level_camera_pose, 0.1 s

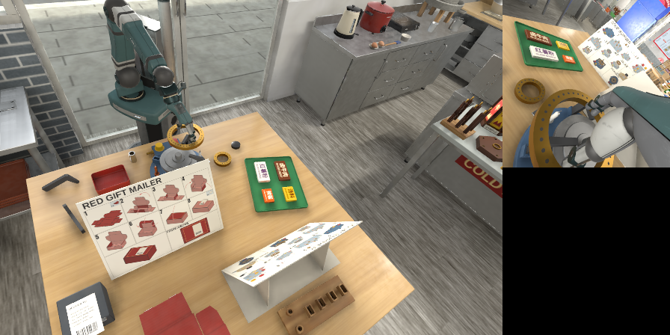R -171 831 863, -4 100 -1, 68 1 -73, 86, tips 14 5 127, 24 106 124, 6 105 126. Base. Camera 1007, 10 76 64, 99 -13 0
R457708466496600499568501427086t500500500i500500500m500500500 B500500500

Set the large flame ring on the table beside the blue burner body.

R463707474497600498574501432096t503453479i503518490m497535485
